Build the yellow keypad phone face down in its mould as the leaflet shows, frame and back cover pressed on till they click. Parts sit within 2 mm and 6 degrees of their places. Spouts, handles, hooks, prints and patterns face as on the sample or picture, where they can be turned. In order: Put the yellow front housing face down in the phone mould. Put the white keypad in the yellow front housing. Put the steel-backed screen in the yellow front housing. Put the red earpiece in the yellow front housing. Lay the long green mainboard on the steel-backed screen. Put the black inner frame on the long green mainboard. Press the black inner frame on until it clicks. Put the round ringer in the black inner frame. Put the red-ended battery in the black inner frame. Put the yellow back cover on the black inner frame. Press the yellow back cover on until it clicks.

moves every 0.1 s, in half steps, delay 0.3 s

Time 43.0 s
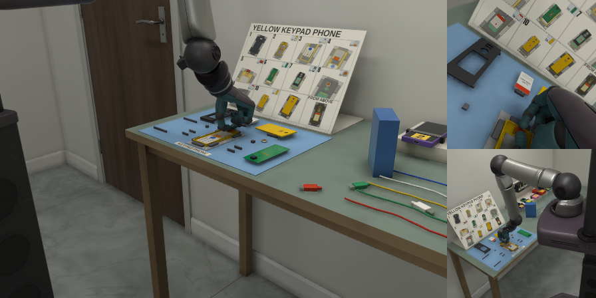C522 R500589500493600504574503567000t518537607i519556608m507544570r490541563l479539557e474451487

Rt500501500i500499500
Rt500499500i500501500
Rt500497500i500503500
hold
Rt500499500m500500502r500500502l500500501
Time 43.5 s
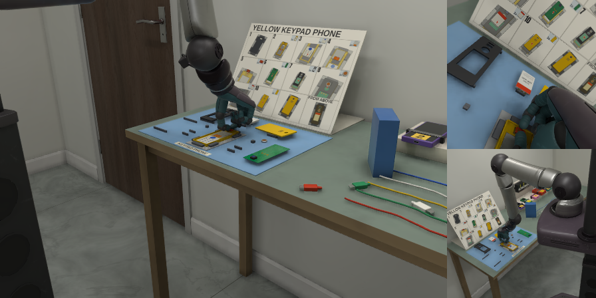C522 R500589500490600501574506567000t518536607i519556608m507544570r490541563l479539557e475449487

Rl500500502
R499494498m500500503r500500502
R499488498r500500502l500500502
R499480498
R499478498r500499501
R499484498m500500501
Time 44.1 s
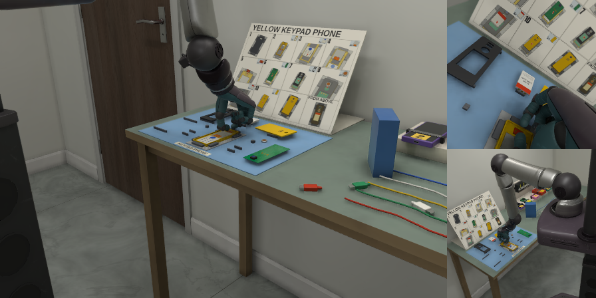C522 R500588500491600501574506567002t517534607i519559608m507543573r490541565l478539558e475449487

hold
hold
hold
R499496498
R500492497501498502500
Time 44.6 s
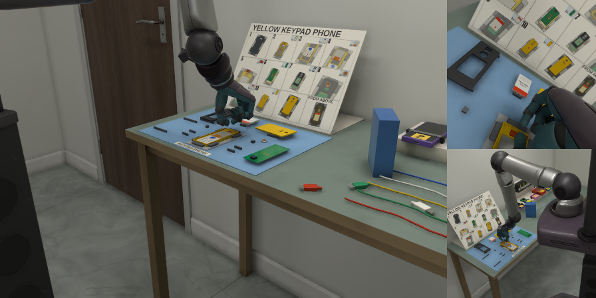C522 R500585500491600501574506567001t518534607i519559608m507543574r490540566l478539560e475446486

R501486494501496502500
R503482490500492500500t500498500i499503500
R504482479502478499500
R509486465502464499500e535490463
R514492446502446499500e555498440
R517498434503432498500e560504431
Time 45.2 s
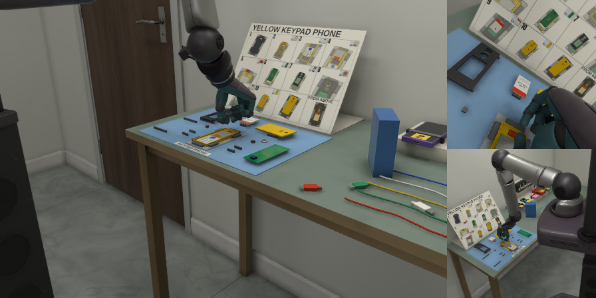C522 R500583499490599501572506569003t517534606i518560608m507543574r490540566l478539560e476444484

R518502425503424498500e559514429
R519502423504420499500e550518437
R517502421504418499500e539528450
R516504419504418502500e527532466
R515504418504418502500e520538477
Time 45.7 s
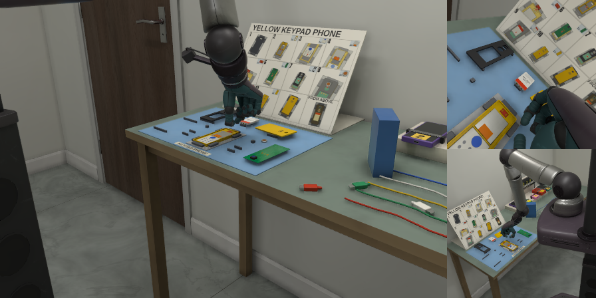C522 R504582487492600499538504593005t517533606i518562608m507543574r490540566l478539560e487445471

R516504419504418502500e517544482
R516504419504418502500e515548483
R517504421503418500500e512546486
R517504427501424502500e509542488
R516502435501434502500
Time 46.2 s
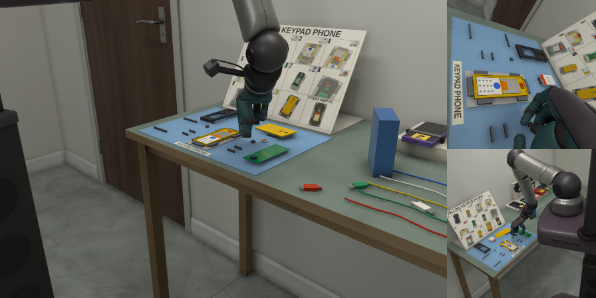C522 R507583473493600498485501599005t517533606i518562608m507543574r490540566l478539560e492451466

R511502451501450502500
R507502467501466502500
R501500482
R501498492500492500500
hold
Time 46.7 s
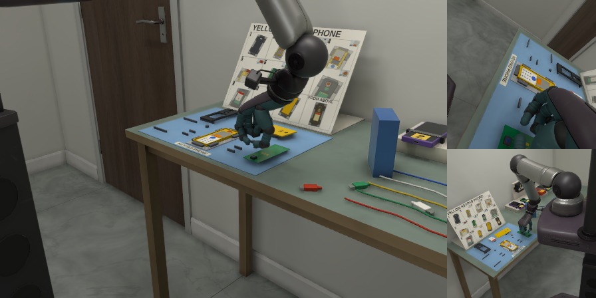C522 R511584458494600496436499577005t517533606i518562608m507543574r490540566l478539560e494460463

hold
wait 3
R496498501
hold
hold
hold
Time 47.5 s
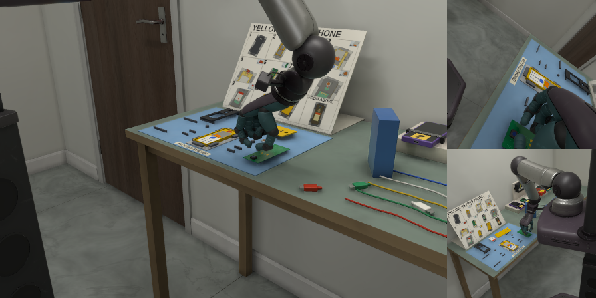C522 R511584456494600496432499573005t517533606i518562608m507543574r490540566l478539560e494460463

hold
R499512498
R499524498
R499530498
R498524501
R498516501
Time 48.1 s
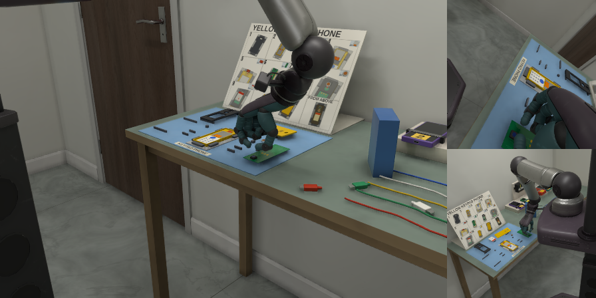C522 R511586456494600496432499573005t517533606i518562608m507543574r490540566l478539560e494462463

R497510500
hold
hold
hold
Rt500505500i501494500
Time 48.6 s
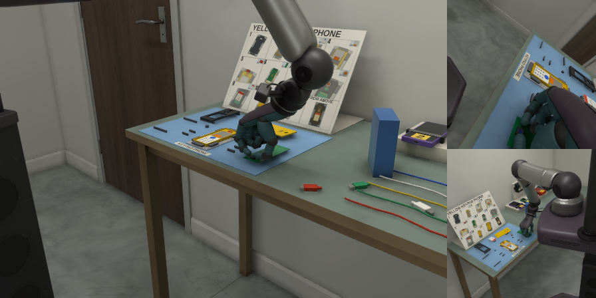C522 R511589456494600496432499573005t517533606i518562608m507543574r490540566l478539560e494465463

hold
Ri501494500
Rt500498500i500498499
Rt500501498i500496497m500500498r500500499l501500499
Rt501502497m500500497r500500497l501500497
Rt501504498i501496498m500500497
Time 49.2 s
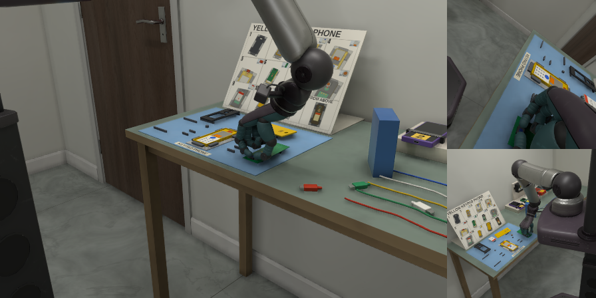C522 R511590456494600496432499573000t517535607i519557609m507543574r490540566l478539560e494465462

Rm500500497r500500497l501500497
Rm500500497r500500497
Rm500500497r500500497l500500498
Rm500500497r500500497l500500498
hold
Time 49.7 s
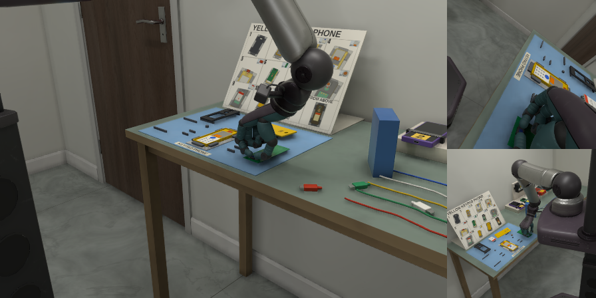C522 R511590456494600496432499573001t518534606i519556608m507544570r490540562l479539556e494465462

R500498500m500500497r500501498l500501498
R500490500
R499480498
R497462500m500501499r499501499l500501499
R497448500500504500500
R496446505500514500500
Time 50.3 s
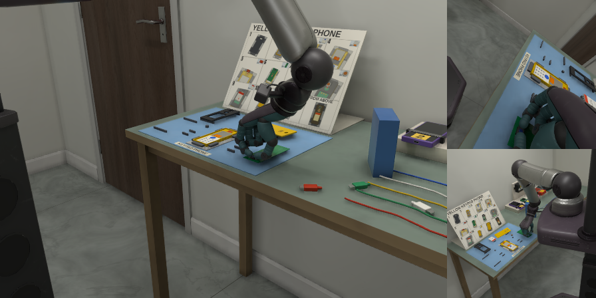C522 R511589456494600496432499573001t518534606i519556608m507544565r491540558l479540553e494464463

R496454511500526500500
R491470522500544500500
R489484529500560500500
R487494533500574500500
R487498535500580500500
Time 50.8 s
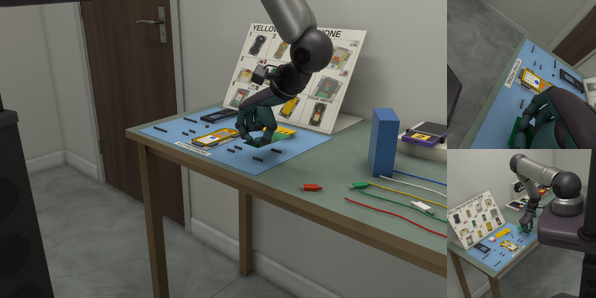C522 R511581457494600496437499577001t518534606i519556608m507545564r490541558l478541552e493456464

R487498535500582500500
R487498535500584500500
R488498537502584499500
R486498538502584499500
R486498538502582499500
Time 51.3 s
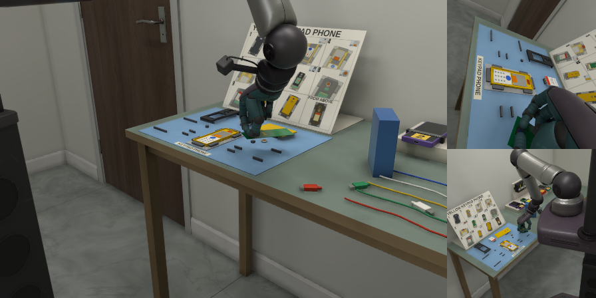C522 R509579464492600500482499598001t518534606i519556608m507545564r490541558l478541552e493449462

R485498537500582500500
R485498537500582500500
R485498537500584500500
R485500537499584498500
R487500535499584498500
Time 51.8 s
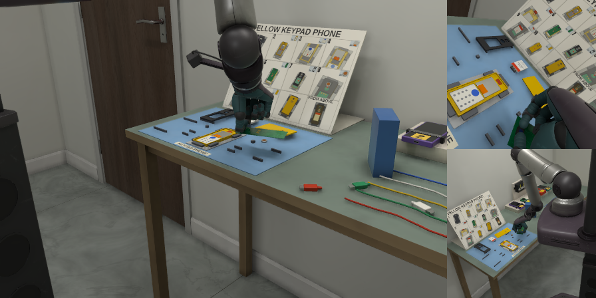C522 R506579473494600505546498589001t518534606i519556608m507545564r490541558l478541552e492442462

R487498535499584498500
R487498535499584498500
R488498537499584498500
R486498538499584498500
R488498540499584498500
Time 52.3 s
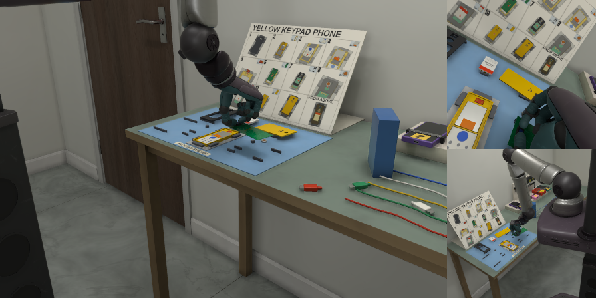C522 R504579481498600507588499547001t518534606i519556608m507545564r490541558l478541552e483441476

R488498540500584500500
R489498541502582499500e421502561
R489498541502580499500e458500530
R488498540502578499500e492504506
R487500535500578500500
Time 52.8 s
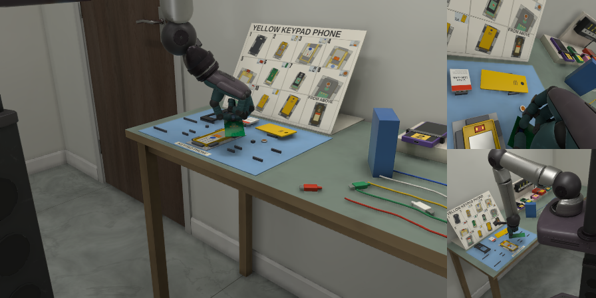C522 R501579489502600507599499488001t518534606i519556608m507545564r490541558l478541552e465440493

R488508530498570501500
R490518523498558501500
R493532513498538501500
R495544506500522500500
R498544501500510500500
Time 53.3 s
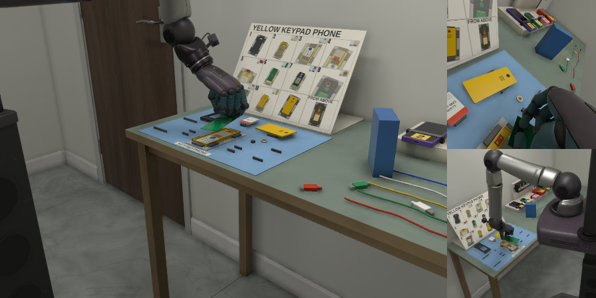C522 R499579497506600506582498442001t518534606i519556608m507545564r490541558l478541552e465442493

R500534500
R499520498
hold
hold
hold
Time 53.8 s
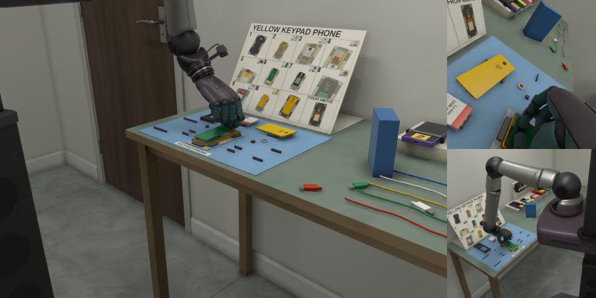C522 R499587499507600504570498428001t518534606i519556608m507545564r490541558l478541552e468452493

hold
hold
R502498499
R503498498
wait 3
R499498498498500504500
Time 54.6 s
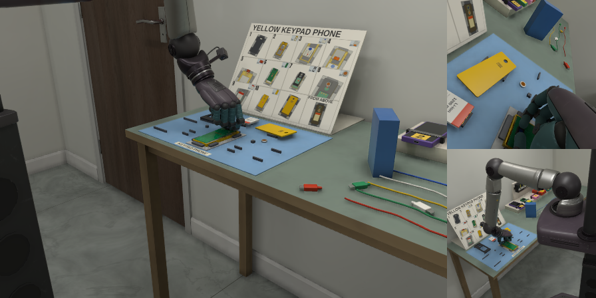C522 R499588498507600504570498428001t518534606i519556608m507545564r490541558l478541552e468452493

R500500497496500505500
R500502497496500505500
R500504497497500502500
R499506498
Ri500497499r500501500
